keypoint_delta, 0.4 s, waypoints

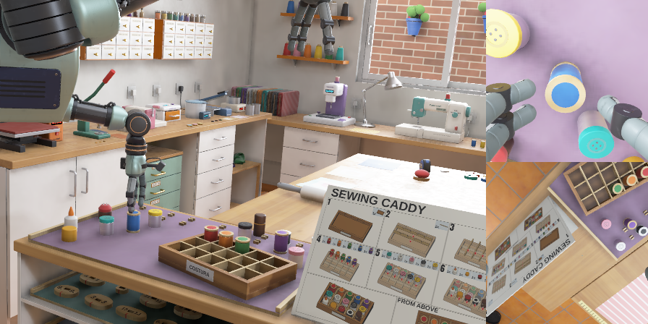R 146 22 1303, 0 100 0, -36 0 93, 126, tips 0 -75 146, 12 74 147, -12 74 147. L -272 506 1667, 0 100 0, -6 0 -100, 50, tips 0 34 145, 12 -33 147, -12 -33 147. Base. Camera 1436, 2 21 98, 100 -7 0

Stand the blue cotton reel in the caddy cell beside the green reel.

R500500500500500500500500500t500500500i500500500m500500500 L500518500500500505500500496t500496499i500502499m500503500 B500500500
